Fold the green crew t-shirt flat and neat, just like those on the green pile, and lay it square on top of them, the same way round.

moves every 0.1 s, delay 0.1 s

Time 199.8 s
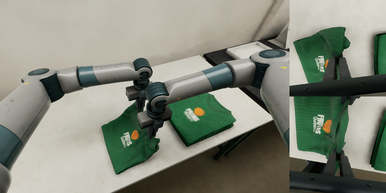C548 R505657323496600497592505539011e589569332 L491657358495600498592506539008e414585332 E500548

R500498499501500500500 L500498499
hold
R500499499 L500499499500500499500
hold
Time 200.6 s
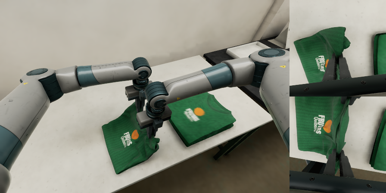C548 R504656323496600497592505539011e589568332 L490656358495600497592505539008e413585331 E500548

R496484498 L497484497501500499500e495489502
R495479497501500499500 L495479497
R494473496 L494472496
R494468496501500498500 L494468496501500499500
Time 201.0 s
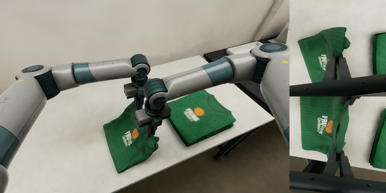C548 R503650322496600498592504539011e587563333 L489651357496600498592504539008e411581332 E500548

R494465496 L494464496501500498500
R494462496 L495463496
R495461496500500498500 L495461496501499498500
R495461497501500498500 L496461497
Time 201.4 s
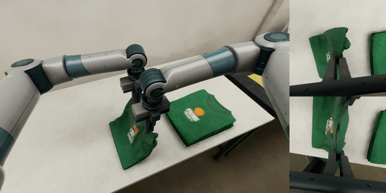C548 R501639322498600499592502539011e585556334 L487639356498600499592502539008e407575332 E500548

R497462498501500498500 L497461497501500498500
R498462498 L498461498
R499461499 L499461498
R500461498500500499500 L500460499
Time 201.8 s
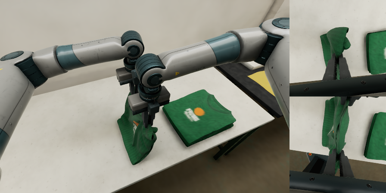C548 R500627321499600500592501538011e583547334 L487626356500600500592500539008e406569333 E500548

R500461499e501472497 L501461498
R501461499 L501461499e502469503
R501461499 L501461499e501461503
R501461499e502485497 L501461499e501462501
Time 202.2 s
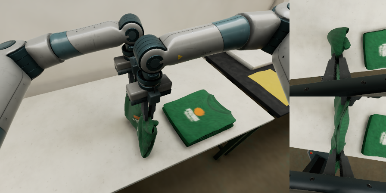C548 R500614321500600500592500538011e584538333 L487614356500600500592500539008e406559334 E500548

R501461499e503478495 L502461499
R502463499e504476494 L502462499
R502466500 L502466499e505473500
R502470500 L502470499e501470498
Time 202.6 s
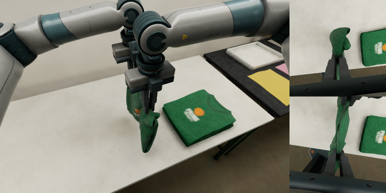C548 R501602322500600499592500538011e585530331 L487602356500600500592500539008e407549334 E500548

R502476499 L502476499e502473498
R502483499 L502482499
R501489499 L501489500
hold
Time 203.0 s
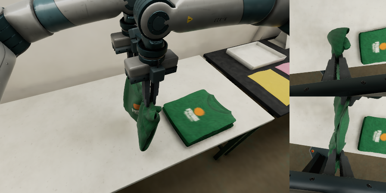C548 R501596322500600499592500538011e585526330 L488596356500600500592500539008e407542333 E500548

L500497499
hold
hold
hold
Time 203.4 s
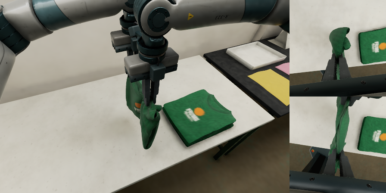C548 R501595322500600499592500538011e585526329 L488595356500600500592500539008e407542333 E500548

hold
R501499499
hold
hold
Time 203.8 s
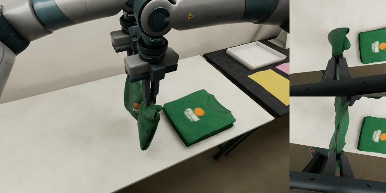C548 R501595322500600499592500538011e586526329 L488595356500600500592500539008e407542333 E500548

R501499498
hold
hold
hold
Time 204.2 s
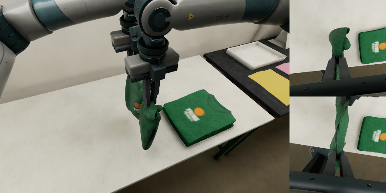C548 R502595322500600499592500538011e586526329 L488595356500600500592500539008e407542333 E500548

hold
hold
hold
hold
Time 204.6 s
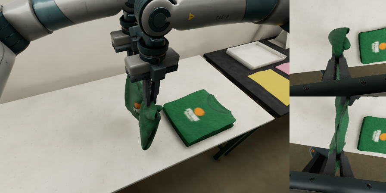C548 R502595322500600499592500538011e586526329 L488595356500600500592500539008e407542333 E500548

hold
hold
B501496500
B505487500
B510474500
